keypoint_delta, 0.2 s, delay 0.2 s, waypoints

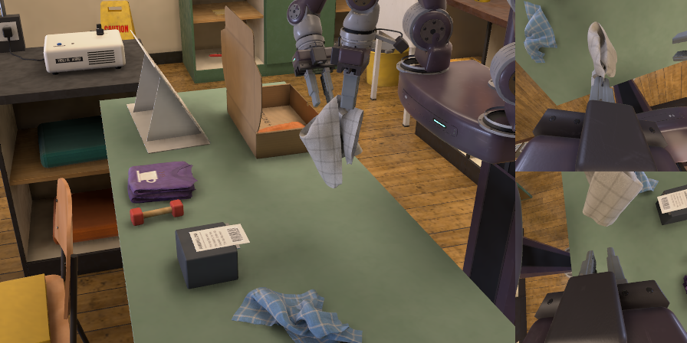R 149 537 1385, 18 75 -64, -97 1 -26, 24. L 186 481 1226, -7 100 -2, 33 4 94, 2. Base. Camera 815, 0 47 89, 100 1 0

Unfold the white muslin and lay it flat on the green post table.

R499504498501500501501500501 L498500499493500497505501504 B500499500
